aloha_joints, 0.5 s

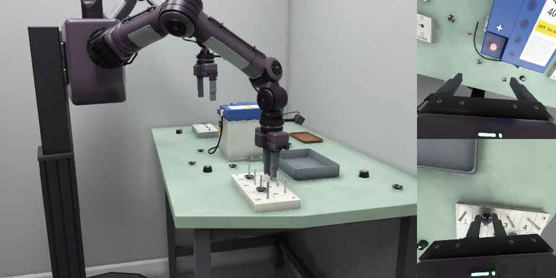R joints -52 119 18 86 -53 20 110, 453 -504 53, 0 1 -100, 0 -100 -1, 27. L joints 145 -10 -135 97 -27 48 -157, 440 -62 226, 0 0 -100, 0 -100 0, 110. Torso joints 760. Base. Camera -121 -1441 403, 37 90 -23, 92 -38 -2
[2.534, -0.174, -2.350, 1.698, -0.473, 0.830, -2.746, 1.00, -0.907, 2.077, 0.310, 1.497, -0.929, 0.352, 1.918, 0.24, 0.760, 0.000, 0.000, 0.000]

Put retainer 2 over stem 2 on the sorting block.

[2.534, -0.174, -2.350, 1.698, -0.473, 0.830, -2.746, 1.00, -0.955, 2.081, 0.319, 1.484, -0.892, 0.344, 1.927, 0.15, 0.760, 0.000, 0.000, 0.000]
